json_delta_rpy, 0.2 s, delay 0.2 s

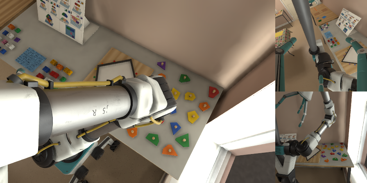R 106 -158 602, 5 76 -65, 64 -52 -56, 175, tips 0 -96 200, 83 48 200, -83 48 200. Base. Camera 207 -473 941, 31 25 -92, 60 -80 -1

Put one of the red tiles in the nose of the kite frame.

{"arm": {"position": {"x": 54.8, "y": 3.4, "z": -23.2}, "rotation": {"roll": -4.8, "pitch": -0.4, "yaw": -6.0}}}
